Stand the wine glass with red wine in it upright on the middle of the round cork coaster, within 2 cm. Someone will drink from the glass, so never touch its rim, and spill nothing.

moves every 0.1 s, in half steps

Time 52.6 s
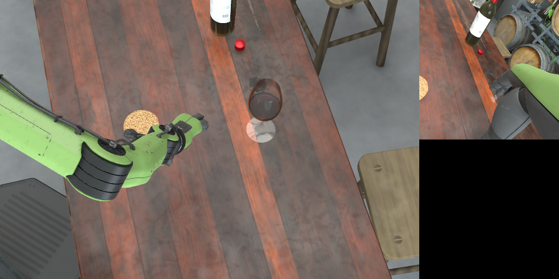C565 R485882432500600500550500586096t515488623i521606624m504606625r487607622e455777370

hold
Rt500499499i500502499
Rt500492497i500509496m500505498r500503499
Rt498485492i500516491m500514492r500510495
Rt499480487i500524484m500516488r500514491
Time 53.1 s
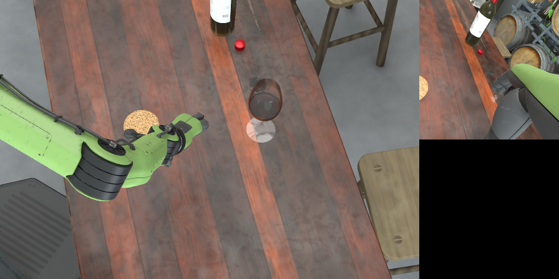C565 R485882432500600500550500586096t515481620i521611622m504612623r487610620e455777370

Rt500483487i500518486m500515488r500520485
Rt499490490i500510490m500512490r500514488
Rt501496495i500504495m500508494r500510492
hold
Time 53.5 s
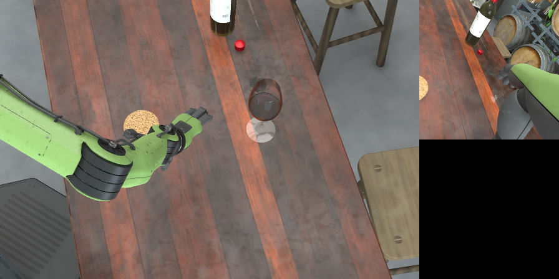C565 R485882432500600500550500586096t514464607i521629608m504629609r487629606e455777370

Rt501499499
R502498502502502500500
R506496503506504503500
R514494503511510507500
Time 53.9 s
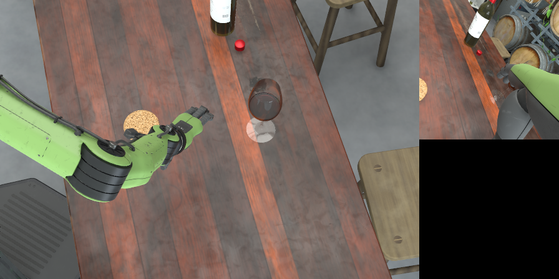C565 R486882433500600501551499586096t515464606i521630607m504630608r487631605e455777369

R522494502517516510500
R526492503521520512500
R528490505523522512500
R528490505525522513500
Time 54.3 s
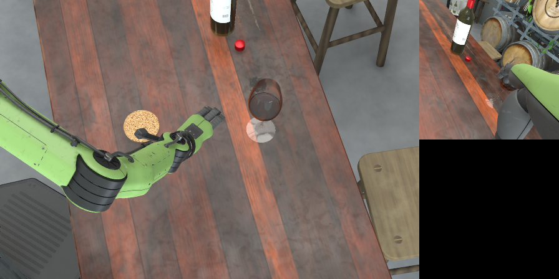C565 R491880434492598517563492577096t515464606i521630607m504630608r487631605e452782366

R528490505525522513500
R528490503523522512500
R528490503523522512500
R528490505525522513500
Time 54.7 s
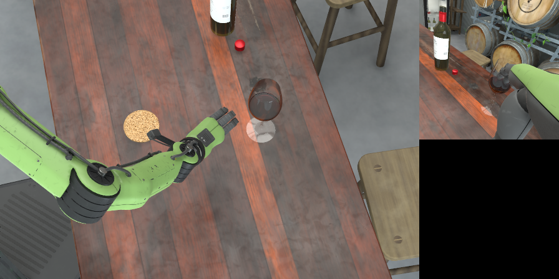C565 R497877436486592536576486563096t515464606i521630607m504630608r487631605e448788363

R528490505525522513500
R528490503525522513500
R528492503525520513500
R528492505525520513500
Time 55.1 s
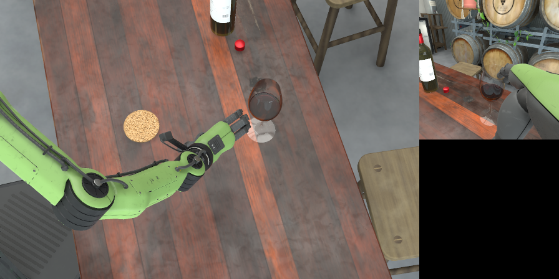C565 R503875437485582555587484548096t515464606i521630607m504630608r487631605e445796363

R527494507525522513500
R528492505525522515500
R528494505525520515500
R530494505525520513500
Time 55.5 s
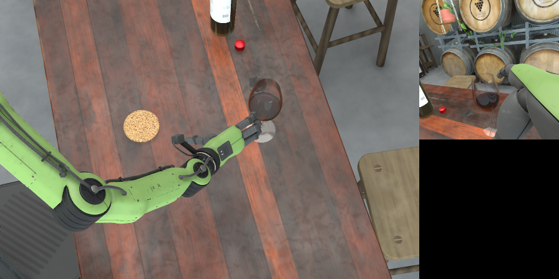C565 R509873439486569571594487531096t515464606i521630607m504630608r487631605e442804364

R529494507525520513500
R529494507525520515500
R529496507525520515500
R529496507523520512500
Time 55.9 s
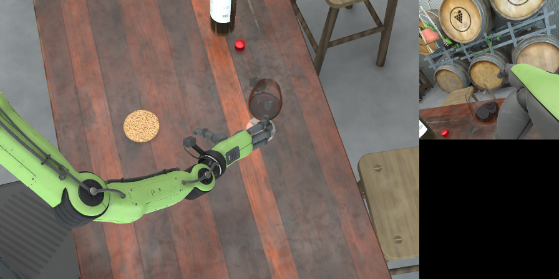C565 R516871441491553585599493514096t515464606i521630607m504630608r487631605e441811368

R525496507521518512500
R519496506515512510500
R512498503510508505500
R508500501506504503500
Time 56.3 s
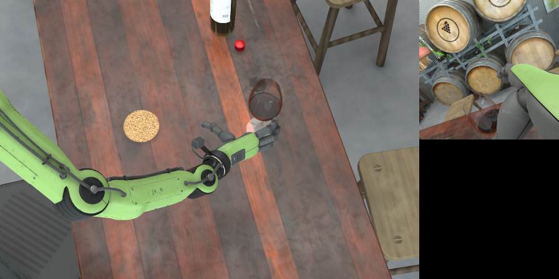C565 R520870442496542591600500504096t515464606i521630607m504630608r487631605e440815372

hold
hold
hold
R500506502
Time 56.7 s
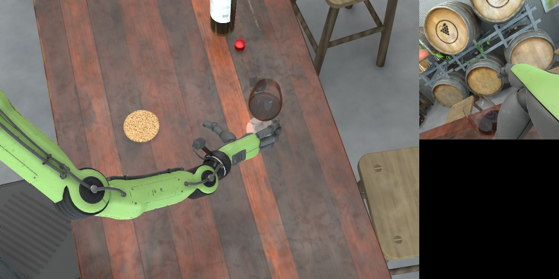C565 R521870442497541591600500504096t515464606i521630607m504630608r487631605e440815373

R500518502e500518500
R500534500e500534500
R500548500e498546502
R500554500e498552504
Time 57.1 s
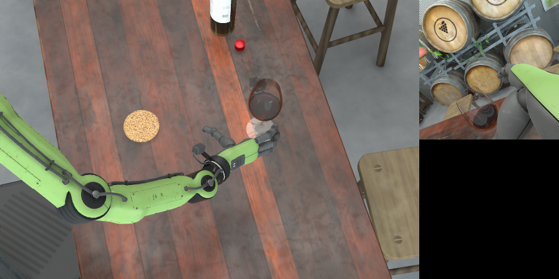C565 R520878442497541591600500503096t515464606i521630607m504630608r487631605e440822373

R502552500e498550504
R502546500e500546502
R500534502e502534496
R500516502
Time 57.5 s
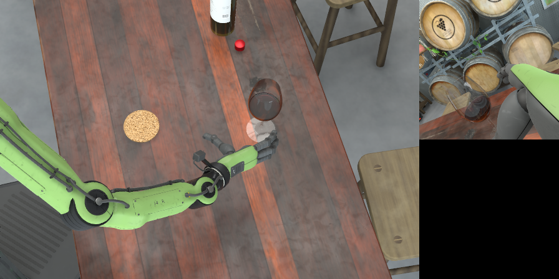C565 R521887442497541591600500504096t515464606i521630607m504630608r487631605e440832373

hold
hold
hold
hold
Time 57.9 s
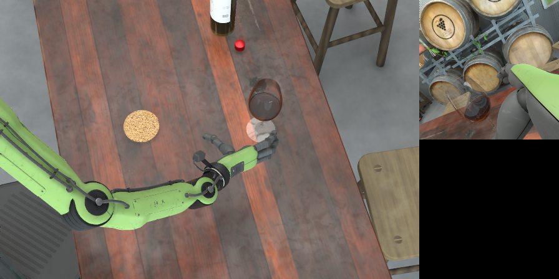C565 R520887442497541591600500504096t515464606i521630607m504630608r487631605e440833373

R507504509500506500500
R514506522500512500500
R522512539500520500500
R531516554500528500500
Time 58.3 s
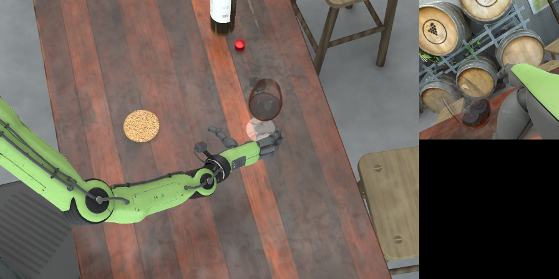C565 R524889446505540591600500495096t515464606i521630607m504630608r487631605e439836376

R538520562500530500500
R541522565498528500500
R540522561498524500500
R536518556500518500500
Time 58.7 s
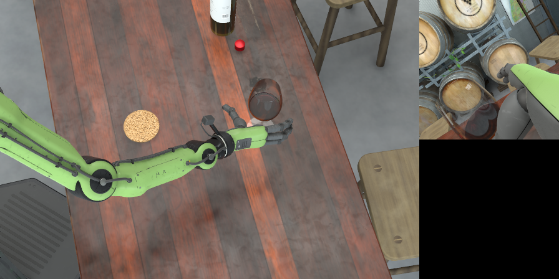C565 R534894461524541588596500473096t515464606i521630607m504630608r487631605e439845393

R529514547500512500500
R522512537500510500500
R516508524
R509504513500504500500
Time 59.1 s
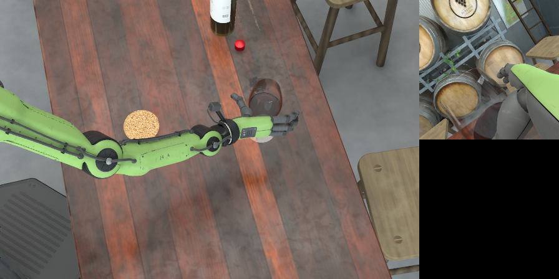C565 R538896468529541587595500468096t515464606i521630607m504630608r487631605e441846407

R504500504
R502500500
hold
hold
Rt500504504i500495505m500496504r500495504
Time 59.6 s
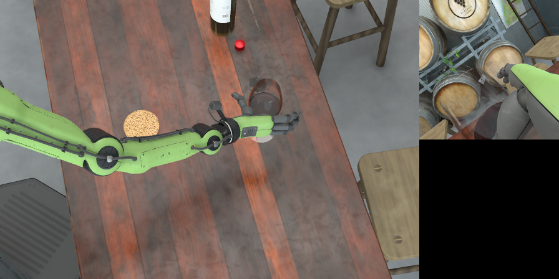C565 R539896469530541586594500467096t515464606i521630607m504630608r487631605e441846409

Rt500511510i500487511m500488510r500487510
Rt500512509i500486510r500487510
Rt500510507i500484510m500487509r500487509
Rt500507504i500485508m500487508r500488508
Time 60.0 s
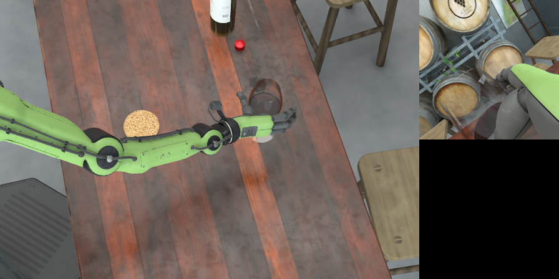C565 R539896469530541586594500467096t515475616i521615618m504618619r487617615e441846409

Ri500488507m500488507r500488506
Rt500504502i500489504m500488504r500488504
Rt500504502i500490502m500488501r500488501
Rt500507504i500490501m500488500r500487500
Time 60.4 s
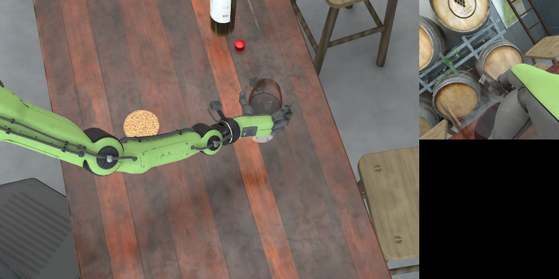C565 R539896469530541586594500467096t515481619i521600625m504602625r487602622e441846409

Rt500508504i500488500m500488500r500488500
Rt500511504i500490500m500489500r500495500
Rt500512502i500496499m500495500r500494500
Rt501500500m500499500r500494500
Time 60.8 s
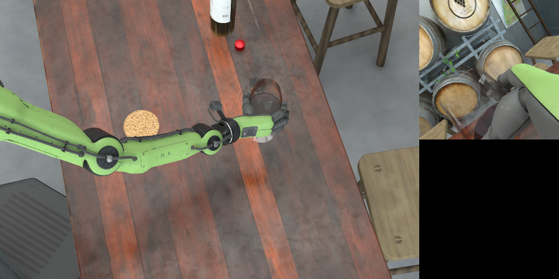C565 R539896468530541586594500467086t515489623i521589625m504591625r488592621e441846409

Rt500504501i500496500m500497500
Rt500511503i500490501m500494500
Rt500519504i500488501m500493500
hold
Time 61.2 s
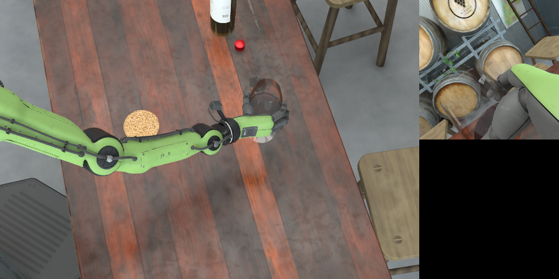C565 R539896468530541586594500467083t515492624i521588625m504591625r487587622e441846409

Rt500521504i499484499m500488499r500496500
R500498500
R500494498
R500486498
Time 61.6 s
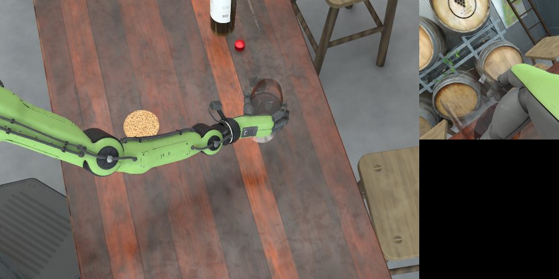C565 R539896468530541586594500467085t515490624i521589625m504591625r487586622e441846408

R498470500
R498458500
R496458500
R498462500
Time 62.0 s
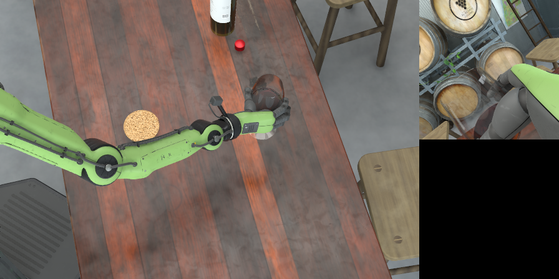C565 R539889468530541586594500467085t515490624i520589625m503591625r487587622e441845402

R498474502
R500482500
R498492500
hold
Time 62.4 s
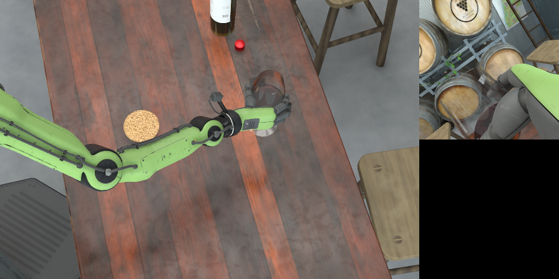C565 R539885468530541586594500467085t515490624i520589625m503591625r487586622e441844399

hold
hold
hold
hold
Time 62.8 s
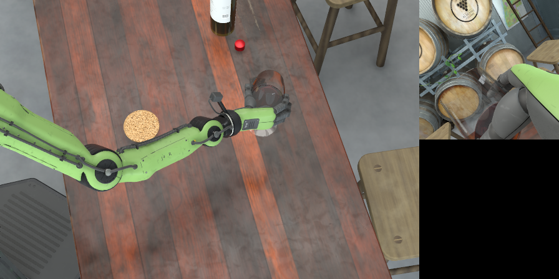C565 R539885468530541586594500467085t515490624i520589625m503591625r487586622e441844399

R496496500
hold
Rt499522504r501497500
hold
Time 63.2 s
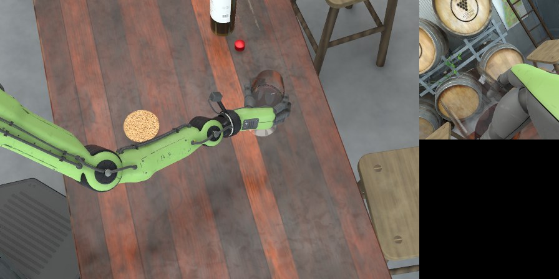C565 R539885468530541586595501467085t515490624i520589625m503591625r487586622e441844399

hold
R492496501500498500500
R482494502500494500500
R464494500500490500500
